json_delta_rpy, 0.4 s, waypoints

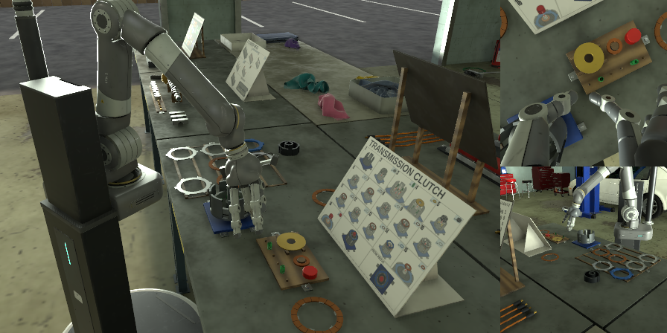R 188 -461 952, 15 -30 -94, -90 -45 0, 20, tips 0 -23 176, 30 124 157, 0 20 178, -30 124 157. Base. Camera -612 -1086 1601, 69 57 -45, 64 -77 0

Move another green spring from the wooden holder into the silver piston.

{"arm": {"position": {"x": -24.2, "y": -50.5, "z": -41.5}, "rotation": {"roll": -0.6, "pitch": -0.1, "yaw": -0.3}, "thumb": {"thumb_x": 0.0, "thumb_y": -0.4, "thumb_z": -0.3}, "index": {"index_x": 0.0, "index_y": 0.4, "index_z": -0.4}, "middle": {"middle_x": 0.0, "middle_y": -0.1, "middle_z": 0.1}, "ring": {"ring_x": 0.0, "ring_y": -0.1, "ring_z": 0.1}}, "base": {"forward": 0.2, "left": 0.0, "turn_left": 0.0}}
